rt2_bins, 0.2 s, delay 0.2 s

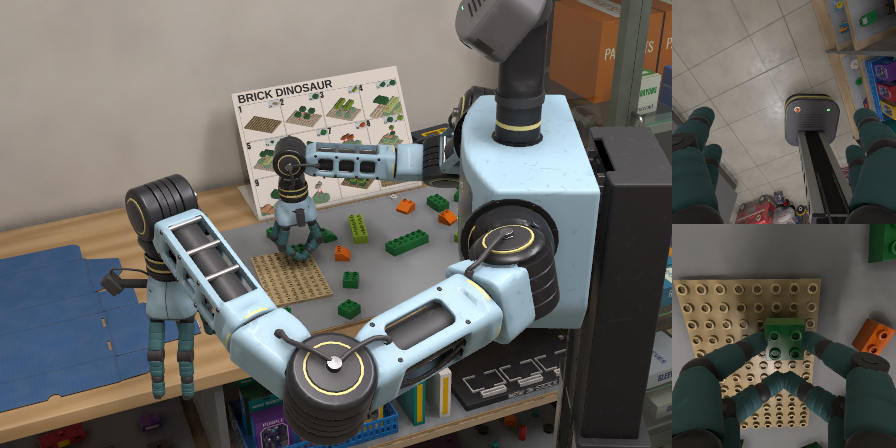R 435 -440 48, -2 -2 -100, -93 -37 3, 24, tips 19 -19 130, 19 21 131, -19 4 125, -19 -5 125. L 489 228 297, 0 0 -100, 0 -100 0, 112, tips 19 66 131, 19 -66 131, -19 -66 131, -19 66 131. Base. Camera 184 1136 1012, 9 -87 -49, -100 -9 -4

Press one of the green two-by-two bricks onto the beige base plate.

0 128 128 125 128 128 128 233 128 128 128 128 128 128 128 128 128 128 128 128 128 128 128 128 128 128 0 128 128 128 128 128 128 128 128 128 128 128 128 128 128 128
